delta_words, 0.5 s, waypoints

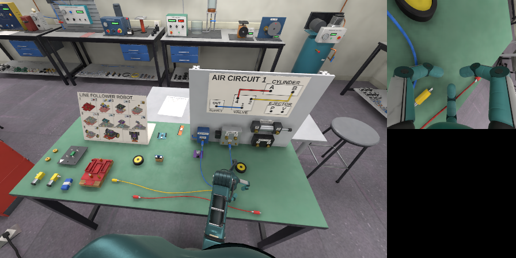R 218 748 310, 58 81 -6, 32 -30 -90, 35, tips 0 -26 137, 23 13 137, -22 13 137. Base. Head 41 46. Camera 772, 0 72 70, 100 0 0

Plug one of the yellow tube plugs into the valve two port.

R left 15 down 16 away 1 tipaway 0 close 5t500502499i496498498m504498498 B500500500
